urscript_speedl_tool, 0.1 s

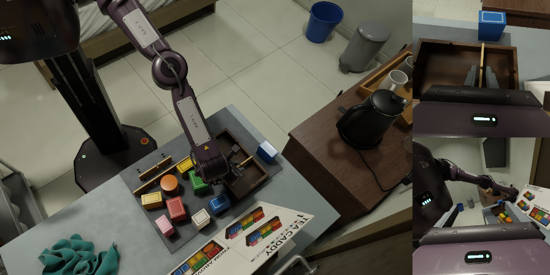R -508 538 393, 93 7 37, 36 11 -92, 110. L 139 959 418, 52 75 40, 61 0 -80, 21. Base. Camera 1015, 2 87 49, 100 -2 0

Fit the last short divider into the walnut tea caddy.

speedl(in_tool([0.000, 0.000, 0.000, 0.00, 0.00, 0.00]), a=5) # right
rq_move(0) # right
speedl(in_tool([0.055, -0.014, -0.104, -0.23, 0.01, 0.28]), a=5) # left
rq_move(206) # left
set_base([0.000, 0.000, 0.00])
